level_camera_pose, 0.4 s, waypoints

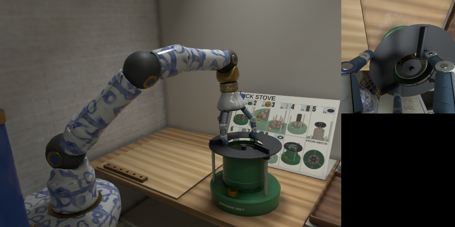R 189 353 915, 6 99 -11, 41 -13 -90, 113, tips 0 -68 147, 55 29 148, -56 29 148. Base. Camera 559, -2 27 96, 100 7 0
R547588479506599489541487410113t500500500i500500500m500500500 B500500500

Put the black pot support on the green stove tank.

R547588479507599488541487410127t500491500i507504500m493504500
